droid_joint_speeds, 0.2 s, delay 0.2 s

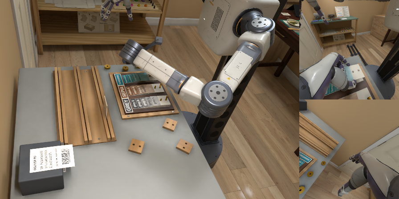R joints 92 41 -79 120 -118 92 -105, 520 -115 192, 0 0 -100, 100 0 0, 96, tips 15 -12 123, 21 106 124, 4 106 125, -13 107 122, -28 104 102. L joints 63 38 -67 94 116 -83 -28, 416 79 66, -55 -1 -83, 0 100 -1, 33, tips 15 -13 124, 15 -78 126, 6 -44 66, -10 -41 59, -22 -41 54. Torso joints 639. Camera 799 936 731, -33 -67 -67, -94 29 17

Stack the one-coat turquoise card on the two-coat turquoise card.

[0.00, 0.00, 0.00, 0.00, 0.00, 0.00, 0.00, 0.00, 0.000, 0.000, 0.000, 0.000, 0.000, 0.000, 0.000, 0.000, 0.000, 0.000, 0.000, 0.000, 0.000, 0.000, 0.000, -0.03, 0.00, -0.01, -0.01, -0.02, 0.01, -0.03, 0.82, 0.000, 0.000, 0.000, 0.000, 0.000, 0.000, 0.000, 0.000, 0.000, 0.000, 0.000, 0.000, 0.000, 0.000, 0.000, 0.000]
